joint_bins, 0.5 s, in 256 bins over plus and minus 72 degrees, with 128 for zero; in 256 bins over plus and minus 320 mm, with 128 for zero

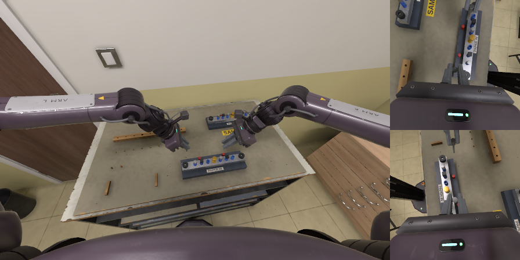R joints 93 64 -98 112 -57 24 -130, 445 -143 154, -3 59 -81, 100 5 0, 12. L joints 105 43 -110 117 -47 7 -93, 443 25 155, 9 -48 -87, -98 -20 0, 12. Torso joints 796. Base. Head -2 50. Camera 133 -3 622, 64 -2 -77, -3 -100 0

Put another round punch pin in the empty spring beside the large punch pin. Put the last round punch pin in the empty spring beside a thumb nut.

127 137 125 127 122 133 108 0 121 101 134 123 129 116 143 0 128 128 128 128 128 128
